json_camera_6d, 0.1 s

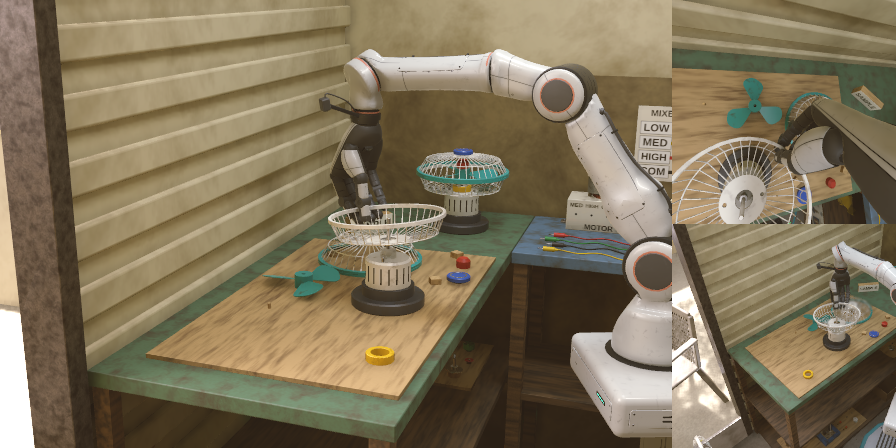R 58 -21 1847, 27 93 -25, -44 35 83, 0, tips 22 63 176, 30 78 178, 2 74 178, -18 70 173, -39 73 155. Camera 1490, 0 -96 -26
{"arm": {"position": [0.058, -0.021, 1.847], "rotation": [-0.860, 0.115, -0.498, -0.435, 0.346, 0.831], "gripper": 0.000, "thumb": [0.022, 0.063, 0.176], "index": [0.030, 0.078, 0.178], "middle": [0.002, 0.074, 0.178], "ring": [-0.018, 0.070, 0.173], "little": [-0.039, 0.073, 0.155]}}

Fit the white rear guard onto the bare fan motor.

{"arm": {"position": [0.058, -0.011, 1.849], "rotation": [-0.861, 0.112, -0.496, -0.435, 0.343, 0.833], "gripper": 0.000, "thumb": [0.028, 0.109, 0.150], "index": [0.028, 0.048, 0.163], "middle": [0.007, 0.057, 0.168], "ring": [-0.018, 0.071, 0.173], "little": [-0.039, 0.073, 0.155]}}
